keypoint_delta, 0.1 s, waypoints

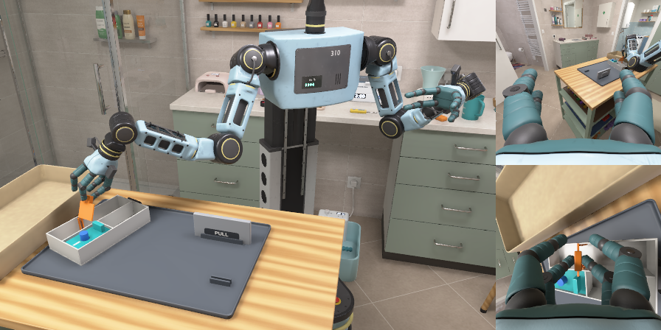R -452 566 1017, -57 82 -5, 55 42 72, 30, tips 19 -23 131, 19 23 131, -19 11 132, -19 -12 131. L 499 366 1121, -78 7 -63, -63 0 78, 112, tips 19 66 131, 19 -66 131, -19 -66 131, -19 66 131. Base. Camera 687, 0 43 90, 100 1 0

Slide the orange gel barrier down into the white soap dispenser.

R501502500495498501501502507t500500500i500501500m500486494r500515494 L500500500499500501499499501 B500500501
